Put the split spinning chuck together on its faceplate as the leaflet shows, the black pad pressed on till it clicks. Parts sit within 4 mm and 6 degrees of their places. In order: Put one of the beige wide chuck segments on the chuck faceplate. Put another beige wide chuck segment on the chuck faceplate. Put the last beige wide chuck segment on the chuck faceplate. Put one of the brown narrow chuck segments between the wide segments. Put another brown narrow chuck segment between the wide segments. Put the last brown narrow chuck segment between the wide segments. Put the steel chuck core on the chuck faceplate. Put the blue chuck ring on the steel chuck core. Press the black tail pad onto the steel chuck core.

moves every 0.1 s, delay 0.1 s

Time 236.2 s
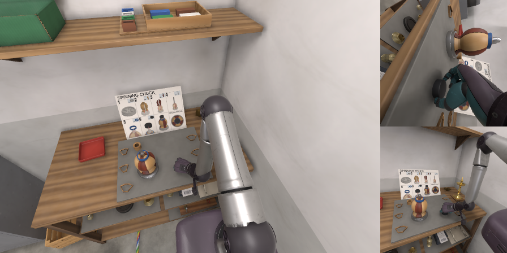C549 R490722364507578563401500510031t515513624i516576625m506543570r490540562l479539555e522593345

hold
R501498499m500500497r500501497l500501498
R501492499
R501485499m500500497r500501498l500501498
R500479499
R498473499
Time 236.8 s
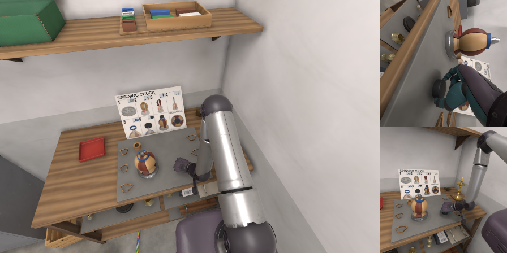C549 R490720364507578563401500510031t515513624i515575625m506543565r490541558l478541552e523591345

R492464499500499500500m500501499r499501499l500501499
R484452498500497500500
R473440497500494500500
R464430495500492500500e499433458
R458424495500491500500e502432451
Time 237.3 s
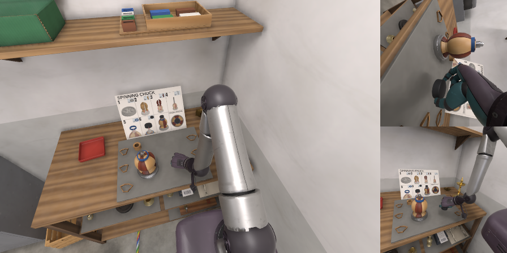C549 R486706364505578563400500508032t515513624i515575625m506544563r490542556l478542550e522576338

R454423495500490500500
R448426494500489500500
R442434493500488500500
R435449493500489500500
R431466493500490500500
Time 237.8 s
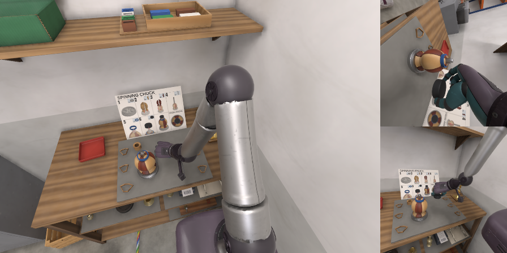C549 R467678362497578563400500494032t515513624i515575625m506544563r490542556l478542550e522553320

R434483493500493500500
R442494494500494501500
R457503495
R472507496
R486507497
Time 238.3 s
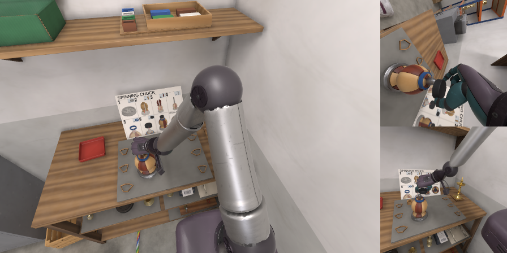C549 R443670360490578562401500484032t515513624i515575625m506544563r490542556l478542550e514551315

hold
R498501499
hold
hold
hold
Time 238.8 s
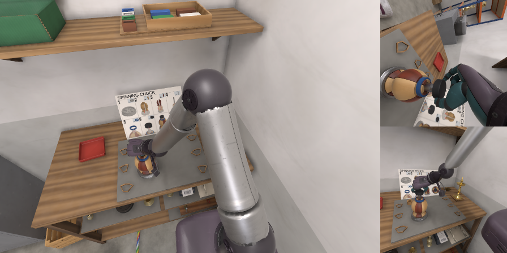C549 R439672360490578562401500484032t515513624i515575625m506544563r490542556l478542550e510553315

hold
R502501499501500500500
R503504499503500500500
R503506499
R503507499
R502506499501500501500
R502507499
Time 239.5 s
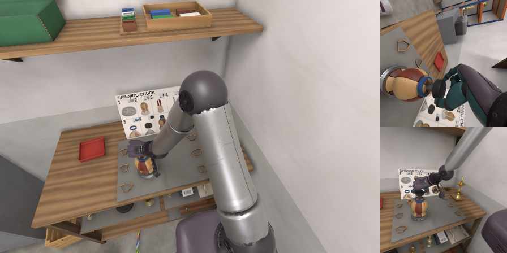C549 R439674360490576564401500484032t515513624i515575625m506544563r490542556l478542550e508554316

R502507499
R501507499
hold
R501502499
hold
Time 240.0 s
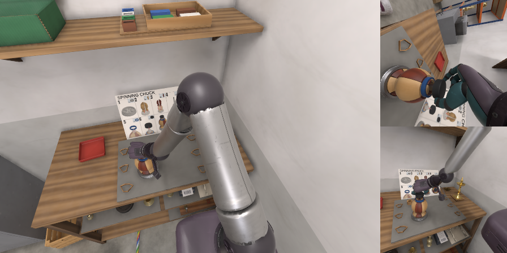C549 R439677360489576564401500484032t515513624i515575625m506544563r490542556l478542550e507556317

hold
R501501499t502531493i503471492m500501500r500501499
R501503499i504470491
R501505499t503532493
R502506499
R502508499
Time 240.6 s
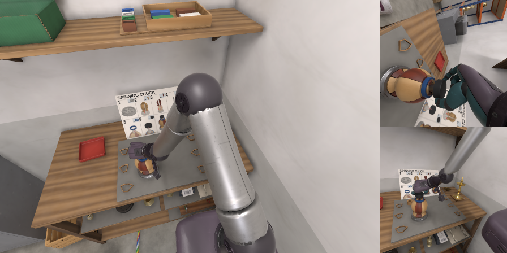C549 R439677360489576564401500484032t513513624i515575625m506545563r490543556l478542550e506556318

R502509499
R502510499
R502512499t508531493
R502512499
Rt507531493
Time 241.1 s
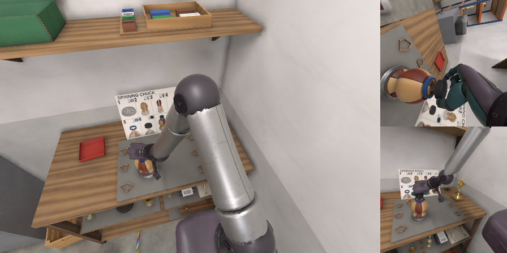C549 R439678361489575565401499484032t510513624i515575625m506545563r490543556l478542550e505558319

R503510499
hold
hold
R503502499
R503496499
R503492499
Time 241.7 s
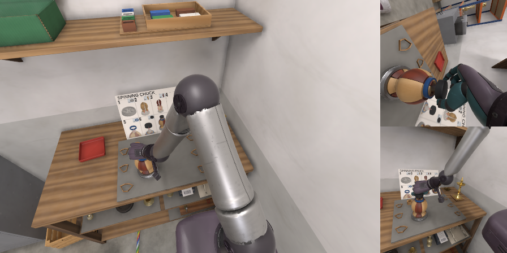C549 R439678361489575565401499484032t509513624i515575625m506545563r490543556l478542550e505558319

R502491499
R502492499
Rt503532493
hold
hold
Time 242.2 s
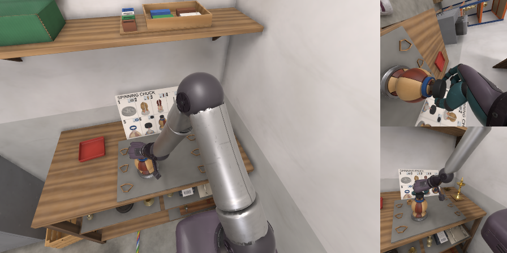C549 R440677360489576564401500484032t514513624i517575625m506545563r490543556l478542550e507556317

Rt500532493
hold
hold
R501500499
R501503499
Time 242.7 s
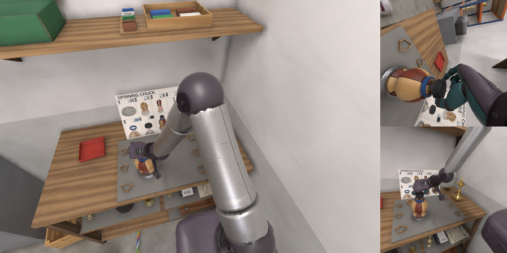C549 R440677360489576564401500484032t513513624i517575625m506545563r490543556l478542550e507556317

R501504499
R501504499
hold
hold
hold
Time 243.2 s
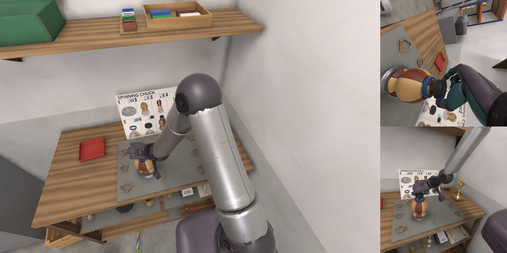C549 R439678360489576564401499484032t511513624i516575625m506545563r490543556l478542550e506557318

Rt501524496i502477495
R502500499t501508499i501492499
Rt500499500i500501500
Rt500497500i500503500
R502498499t500495500i500504500
R501495499t502487500i500515500m500499505r500498504l501498502
R501491499t503490500m500500506r500499503l501498506
R501488499t503495500i499508500m500500506r500498506l500499504
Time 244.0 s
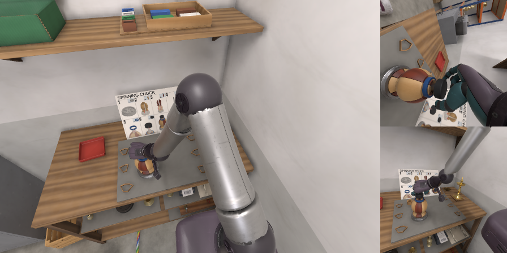C549 R440678360489576564401500484043t511506624i516584626m506545564r490542556l478541551e506557318

R502483498m500500505r500499504l500499506
R504478496t501501500m500499505
R512473487r500500502
R522470477r500500502
R534469465r500500502l501500501
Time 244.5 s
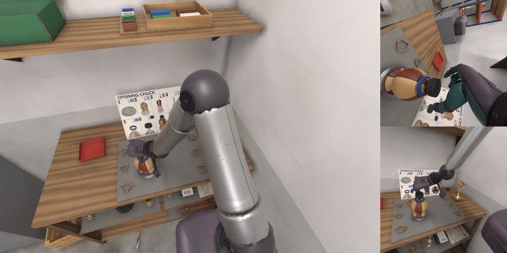C549 R440671359489576564401500484052t515501624i515592625m506544573r490540563l478539559e510552314

R542470458r500500502
R543475458r500500502
R539479462
R531485470
R523489477
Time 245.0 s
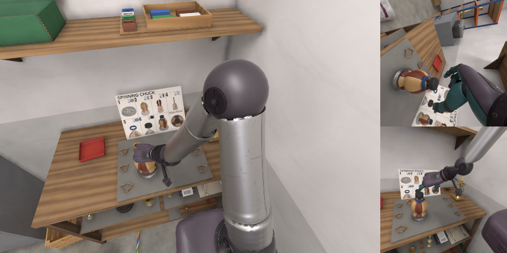C549 R454661346489576564401500483051t515501624i515592626m506544574r490540566l479539560e520540300

R515493485
hold
hold
hold
hold
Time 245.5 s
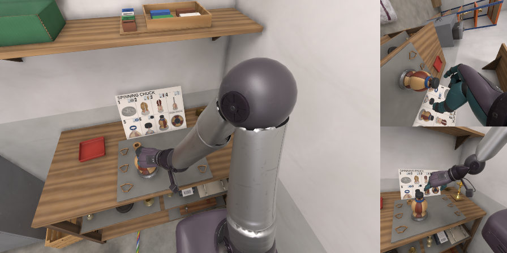C549 R459658340489576564401500483051t515501624i515592626m506544574r490540566l479539560e524537294

hold
hold
hold
hold
hold
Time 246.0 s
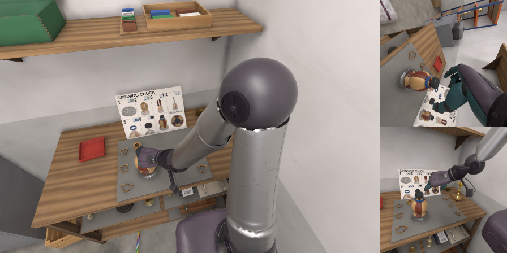C549 R460658340489576564401500484051t515501624i515592626m506544574r490540566l479539560e524537294

hold
hold
hold
hold
hold
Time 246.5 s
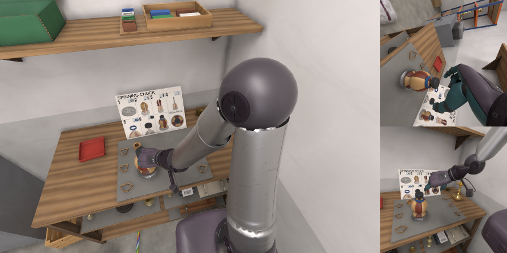C549 R459658340489576564401500484051t515501624i515592626m506544574r490540566l479539560e524537294

done
